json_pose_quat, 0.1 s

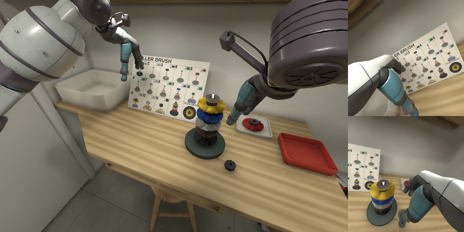R 625 -75 1010, 15 24 -96, 87 -50 2, 57, tips 21 19 153, 34 96 154, 9 97 154. L 790 340 1039, 0 0 -100, -100 0 0, 119, tips 22 14 152, 30 -130 154, 6 -130 154. Camera 259 21 1249, 77 20 -60, 25 -97 0
{"right": {"position": [0.625, -0.075, 1.010], "rotation": [0.065, -0.856, -0.497, -0.128], "gripper": 0.057, "thumb": [0.021, 0.019, 0.153], "index": [0.034, 0.096, 0.154], "middle": [0.009, 0.097, 0.154]}, "left": {"position": [0.790, 0.340, 1.039], "rotation": [0.000, -0.707, 0.707, 0.000], "gripper": 0.119, "thumb": [0.022, 0.014, 0.152], "index": [0.030, -0.130, 0.154], "middle": [0.006, -0.130, 0.154]}}

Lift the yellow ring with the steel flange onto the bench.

{"right": {"position": [0.651, -0.049, 1.046], "rotation": [0.090, -0.850, -0.492, -0.166], "index": [0.033, 0.097, 0.154]}}
